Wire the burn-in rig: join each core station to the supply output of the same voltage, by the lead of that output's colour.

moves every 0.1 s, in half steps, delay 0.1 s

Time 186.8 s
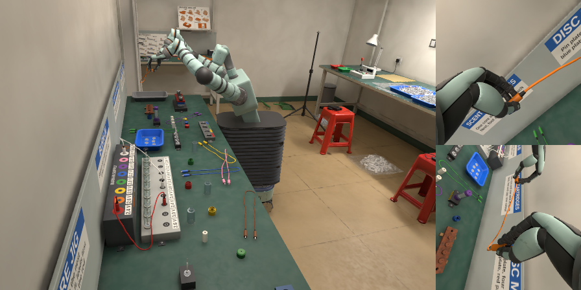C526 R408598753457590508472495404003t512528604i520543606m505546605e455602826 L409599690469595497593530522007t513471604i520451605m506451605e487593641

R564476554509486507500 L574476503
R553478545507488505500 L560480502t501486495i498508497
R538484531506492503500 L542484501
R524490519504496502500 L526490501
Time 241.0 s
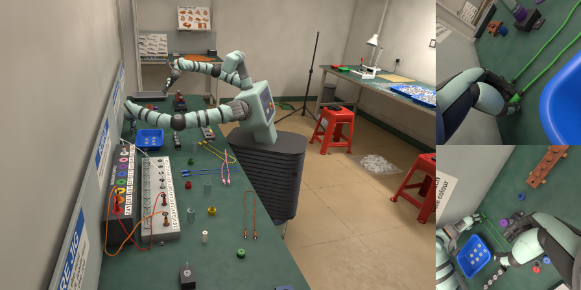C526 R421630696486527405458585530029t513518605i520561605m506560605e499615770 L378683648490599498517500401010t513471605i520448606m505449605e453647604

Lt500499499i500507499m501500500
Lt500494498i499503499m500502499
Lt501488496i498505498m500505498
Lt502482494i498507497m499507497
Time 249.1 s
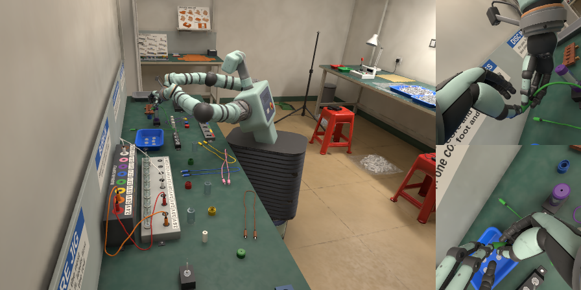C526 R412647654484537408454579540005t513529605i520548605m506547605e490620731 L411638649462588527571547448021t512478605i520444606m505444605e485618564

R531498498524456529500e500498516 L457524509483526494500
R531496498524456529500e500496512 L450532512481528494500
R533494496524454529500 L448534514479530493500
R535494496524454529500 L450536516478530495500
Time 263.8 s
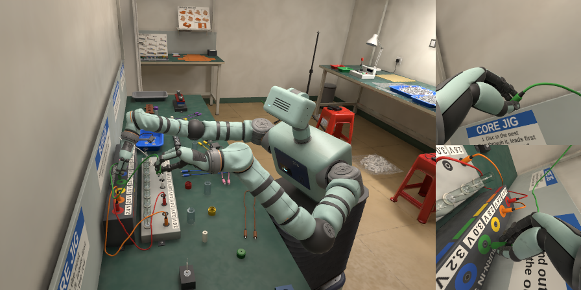C526 R414647479460591491511495401005t513530605i520547605m505547606e478632551 L466596407414551496544578545006t513470605i520451606m506451605e570637398

hold
R506498501502500496500
R506502499507500495500
R506506499
R506506499502500498500
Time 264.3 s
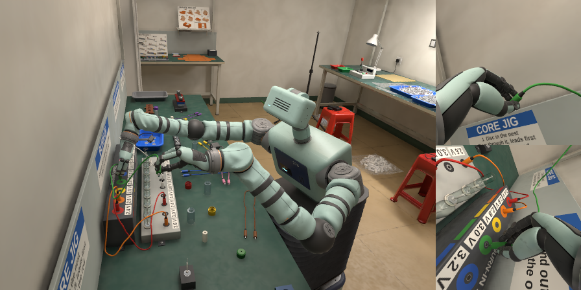C526 R415647479462592493511497401005t513530605i520547605m505547606e478632549 L466596407414551496544578545006t513470605i520451606m506451605e570637398

R504506502
R504502502
hold
hold
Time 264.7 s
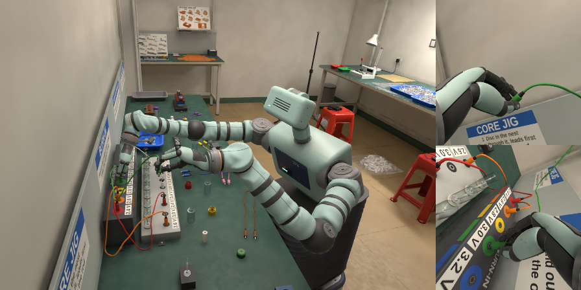C526 R415649479463593494511498401005t513530605i520547605m505547606e478632549 L466596407414551496544578545006t513470605i520451606m506451605e570637398

R500500500501500494500i499494498
R498502500504500488500t502512496m500494497
R504502497510500499500t502513495i498493497
R509502495514500514500t502515495i498492497m499493496
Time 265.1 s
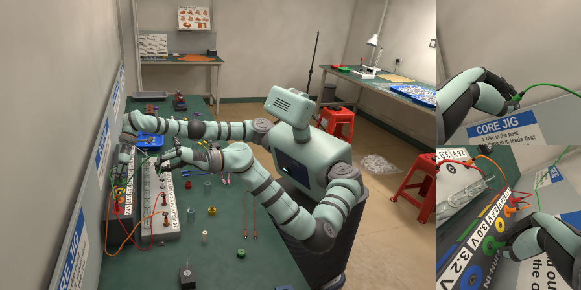C526 R414649479467594496511499401004t513530605i520547605m506547606e479630545 L466596407414551496544578545006t513470605i520451606m506451605e570637398

R510504503499500522500m499492496
R511504511481500520500
R504504515474500501500t503515495
R493502511478500481500
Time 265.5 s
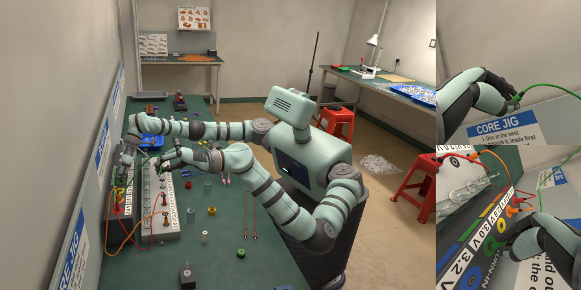C526 R416650479456589492511496401004t512530604i520547605m505546605e478636555 L466596407414551496544578545006t513470605i520451606m506451605e570637398

R490502501499500474500
R493504491521498478500
R503504490526498499500
R513504494522500519500
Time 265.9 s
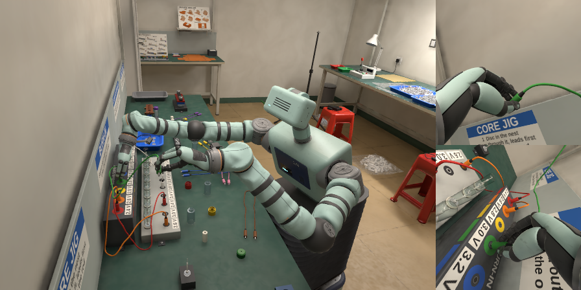C526 R414650479470595494511498401004t513530605i520547605m506546605e479629544 L466596407414551496544578545006t513470605i520451606m506451605e570637398

R508506503502500514500
R503504510485500504500
R501504510486500500500 Li498510496m499506497
hold
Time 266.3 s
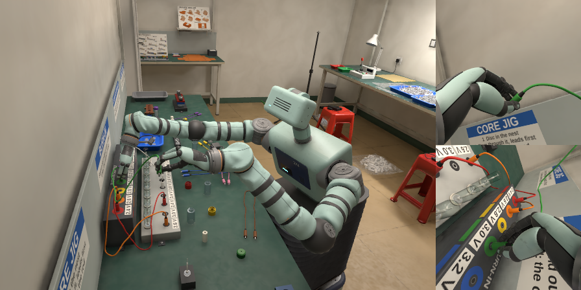C526 R415650479462592494511498401004t512530605i520547605m506546605e478633550 L466596407414551496544578545006t513470605i520451606m506451605e570637398

hold
hold
hold
hold
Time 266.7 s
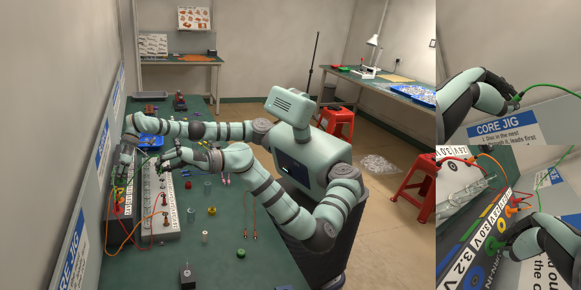C526 R415650479462592493511497401004t512530605i520547605m506546605e478634550 L466596407414551496544578545006t513470605i520451606m505451605e570637398

R498504502503502492500
R496504499506500487500t503517494i498491496
R502504496512500498500
R506506497516500514500
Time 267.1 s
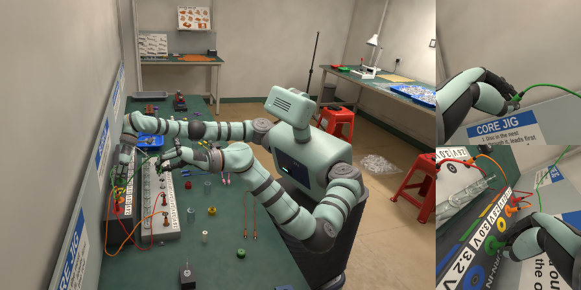C526 R414650479467594495511499401004t512530605i521546605m506546605e479630545 L466596407414551496544578545006t513470605i520451606m505451605e570637398

R508506503499500522500e493522541
R509506511481500520500
R502506514474500501500
R495504509478498481500
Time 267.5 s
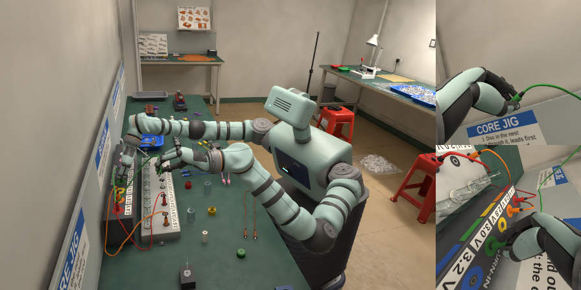C526 R415650479455589492511496401003t512530604i521546605m506546605e478635556 L466596407414551496544578545006t513470605i520451606m505451605e570637398

R490504501499498474500
R493504493521500478500
R503504490528500500500
R511506493522500519500
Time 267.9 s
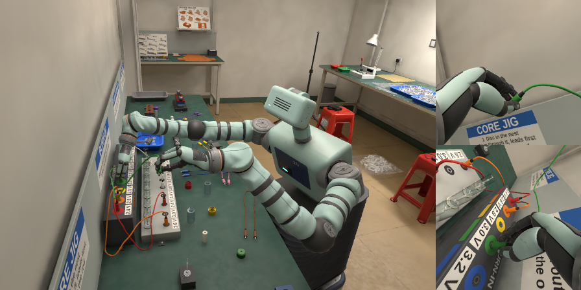C526 R414650479469595495511498401003t512530604i521546605m506546605e479629544 L466596407414551496544578545006t513470605i520451606m505451605e570637398

R512506504501500526500
R509506511481500522500t505517494
R502506512474498501500
R495504509478498483500
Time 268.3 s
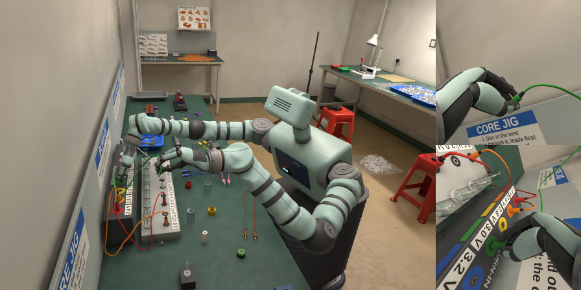C526 R415651479455589492511496401003t512530604i521546605m506546605e478635556 L466596407414551496544578545006t513470605i520451606m505451605e570637398

R496506501498500486500
R501506496515500496500
R502504496514500500500
hold
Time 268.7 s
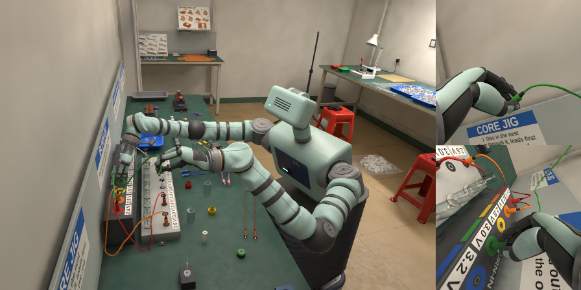C526 R415650479463592491511495401003t513530605i521546605m506546605e478633551 L467596407414551496544578545006t513470605i520451606m505451605e570637398

hold
hold
hold
hold
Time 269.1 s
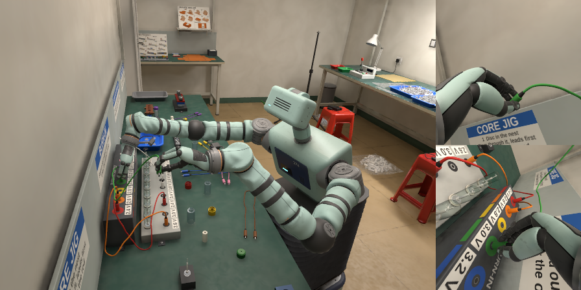C526 R415650479463592493511496401003t513530605i521546605m506546605e478633551 L466596407414551496544578545006t513470605i520451606m505451605e570637398

R502502500
R504498501t503513496i498493498m499494498
Rt501504499i499498499m500498499
Rt500499500i500501500m500501500
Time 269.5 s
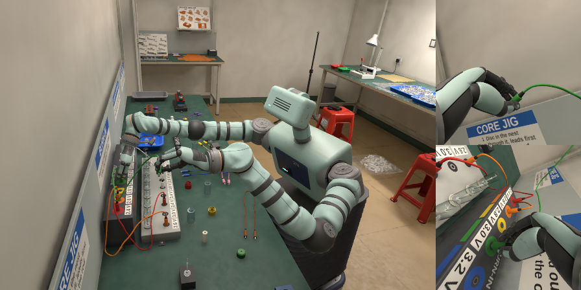C526 R415650479463592493511497401005t513529605i521547605m505547606e478633551 L466596407414551496544578545006t513470605i520451606m505451605e570637398

Rt500499500
Rt500499500i500502500m500502500
R504498502t500498500i500502500m500502500
Rt500495500i500506500m500507500
Ri500506500m500508499
Ri499504500m500505499
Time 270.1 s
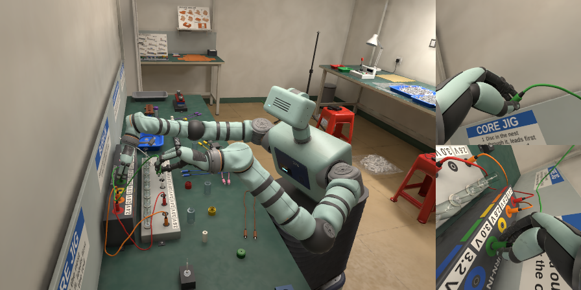C526 R415651479463592493511497401014t512525605i521552605m505552605e478633551 L466596407414551496544578545006t513470605i520451606m505451605e570636398

Ri499502500m500502500
hold
hold
R504490502t500500499
R502482502
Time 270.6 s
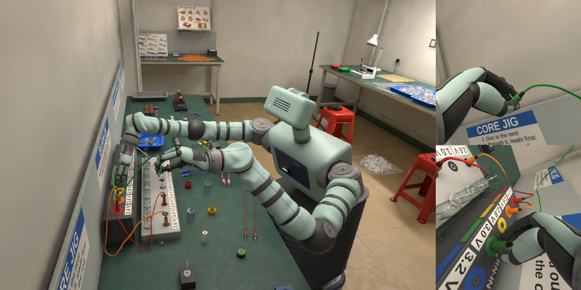C526 R415650479463592493511497401019t512523605i520555605m505556605e478633551 L466596407414551496544578545006t513470605i520451606m505451605e570636398

R502478500 Li498510496m500505498
R504478501
hold
hold
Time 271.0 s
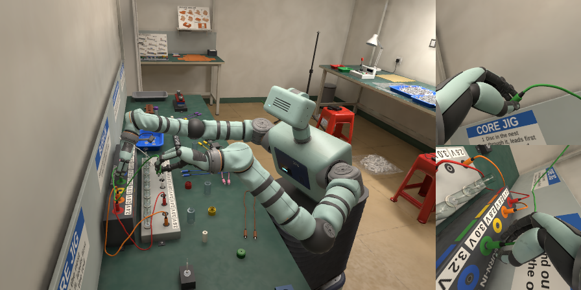C526 R415646479463592493511497401019t512523604i520555605m505556605e478630550 L466596407414551496544578545006t512470605i520451606m506450605e570636398

Rt500501500i500498500m500497500
Rt500503500i500496500m500495500
R504496501m500495500
Rt500503501i500496500m500495500
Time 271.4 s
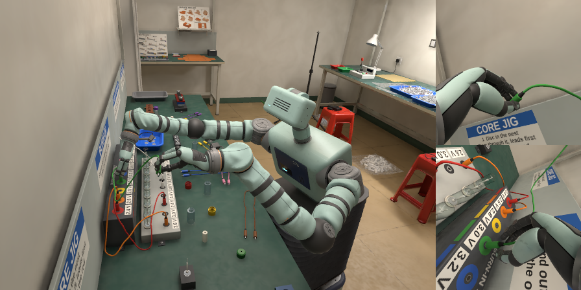C526 R415647479463592493511497401015t512525604i520552605m505552605e478630550 L466596407414551496544578545006t512470605i520451606m506450605e570636398

Rt500503501i500496500m500495500
Rt500504500i500496500m500495500
Rt500506500i500496500m500495500
Rt500506500i500495500m500495500
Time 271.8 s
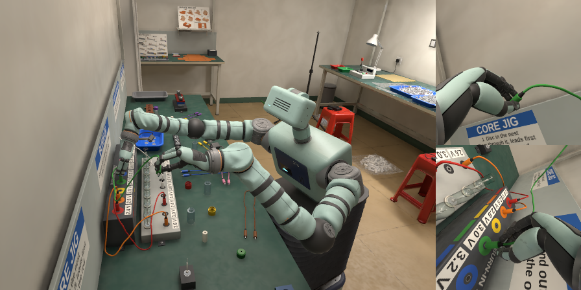C526 R415646479463592493511497401006t513528605i520548605m505546605e478630550 L466596407414551496544578545006t512470605i520451606m506450605e570636398

Rt500505500i500495500
Rt500502499i499499499m500499499
Rt501507498i499496499m500496499
Rt501511496i498494498m499495498
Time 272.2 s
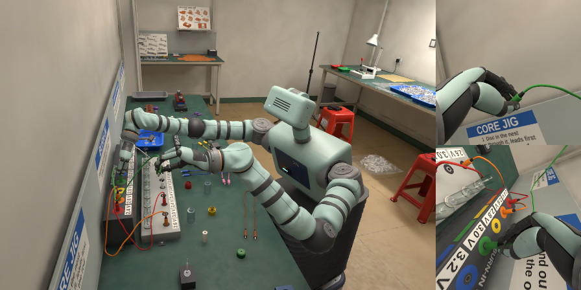C526 R415646479463592493511497401000t512532605i520546606m505542605e478630550 L466596407414551496544578545006t512470605i520451606m506450605e570637398

R504498502t502513496i498493498m499494498
R502502502
R502504502t502511496
R502506502
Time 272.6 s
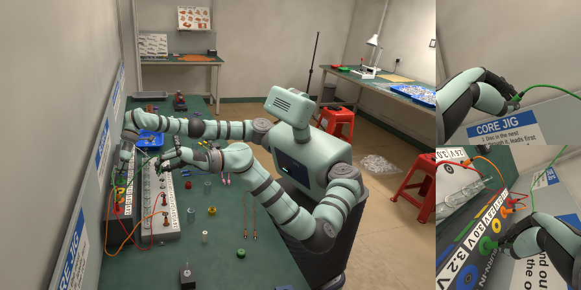C526 R415647479463592493511496401000t512534604i520546606m505538604e478630550 L466596407414551496544578545006t512470605i520451606m506450605e570636398

hold
R500504502502500500500
hold
hold
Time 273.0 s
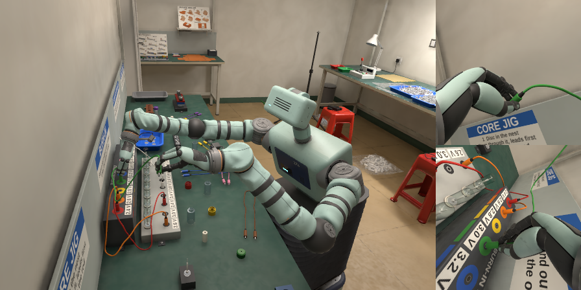C526 R415647479463592493511497401000t512534604i520546606m505538604e478630549 L466596407414551496544578545006t512470605i520451606m506450605e570637398

R499508506
R497512510
R497518510
R495522507
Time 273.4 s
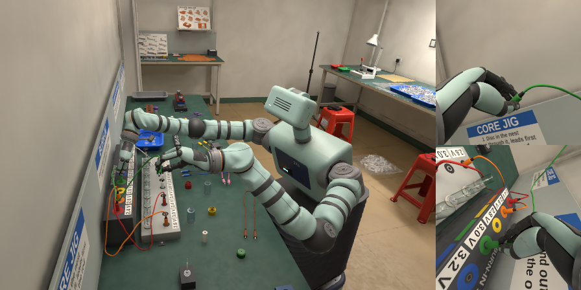C526 R415647480462592493511496401000t512534604i520546606m505538604e478631550 L467596407414551496544578545006t512470605i520451606m506450605e570637398

R491526505
R490522503
R492524503
R496526501
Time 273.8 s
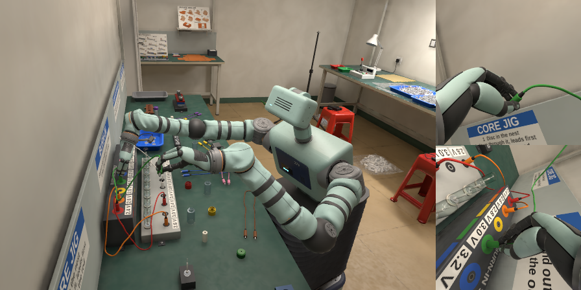C526 R414648479462592492511496401000t512534604i520546606m505538604e478631549 L467596407414551496544578545006t512470605i520451606m506450605e570637398

R499526506
R498528512
R494528515
R488530517
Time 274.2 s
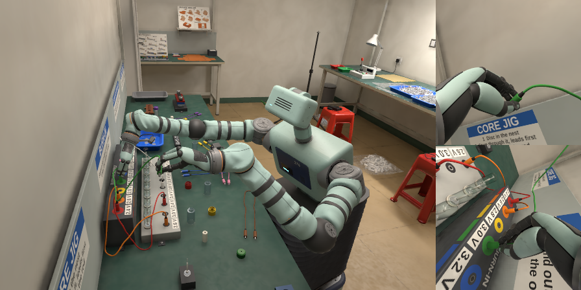C526 R415648480462592492511495401000t512534604i520545606m505538604e478632551 L467596407414551496544578545006t512470605i520451606m506450605e570637398

R485530510
R485530506 Lt504483494m499506498
hold
R491530509
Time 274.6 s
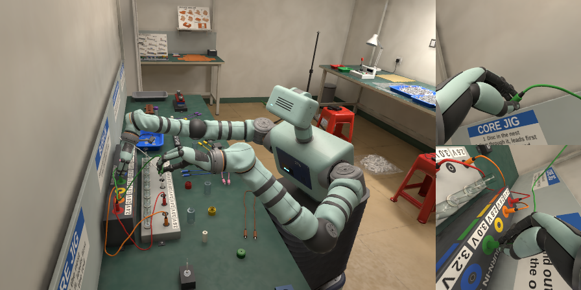C526 R415648480463592491511495401000t512534604i520546606m505538604e478632549 L467596407414551496544578545007t513470605i520451606m506450605e570637398

R493522507
R493512507
R495504505
R499498506
